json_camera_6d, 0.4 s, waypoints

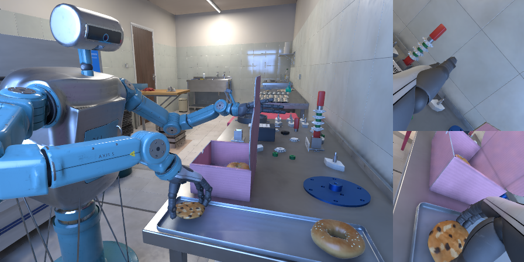R -21 201 609, 3 97 25, 80 -18 58, 79, tips 15 1 124, 21 94 125, 4 95 125. L 287 -85 948, 31 22 -92, -95 3 -31, 30, tips 56 -104 74, 27 -144 97, 4 -153 102. Base. Camera 380, -2 -97 -26
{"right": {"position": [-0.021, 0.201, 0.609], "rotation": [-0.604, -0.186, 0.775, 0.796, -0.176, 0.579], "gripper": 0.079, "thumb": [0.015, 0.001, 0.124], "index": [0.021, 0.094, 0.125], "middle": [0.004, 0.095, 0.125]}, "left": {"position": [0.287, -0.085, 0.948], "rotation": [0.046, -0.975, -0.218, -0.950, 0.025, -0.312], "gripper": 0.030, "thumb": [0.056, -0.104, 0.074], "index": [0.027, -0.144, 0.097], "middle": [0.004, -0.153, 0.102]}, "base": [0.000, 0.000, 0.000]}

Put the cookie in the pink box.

{"right": {"position": [-0.014, 0.100, 0.609], "rotation": [-0.632, -0.177, 0.754, 0.774, -0.181, 0.607], "gripper": 0.064, "thumb": [0.015, 0.009, 0.125], "index": [0.021, 0.090, 0.126], "middle": [0.004, 0.092, 0.125]}, "left": {"position": [0.287, -0.085, 0.948], "rotation": [0.046, -0.975, -0.218, -0.950, 0.025, -0.312], "gripper": 0.030, "thumb": [0.056, -0.104, 0.074], "index": [0.027, -0.144, 0.097], "middle": [0.004, -0.153, 0.102]}, "base": [0.000, 0.000, 0.000]}
